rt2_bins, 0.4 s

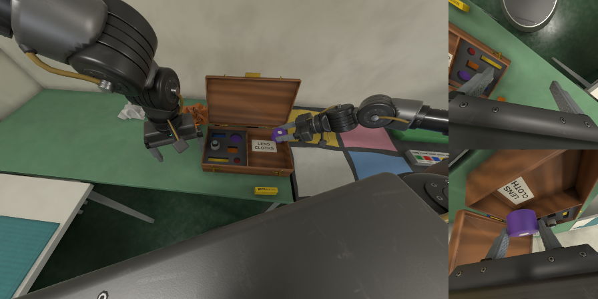R 443 -370 129, 46 58 -67, -78 62 0, 55. L 385 29 247, 0 0 -100, 0 100 0, 110. Base. Camera 117 -21 613, 54 -17 -83, -29 -96 0

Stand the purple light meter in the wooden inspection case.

0 158 186 127 128 129 123 151 128 128 128 128 128 128 0 128 128 128
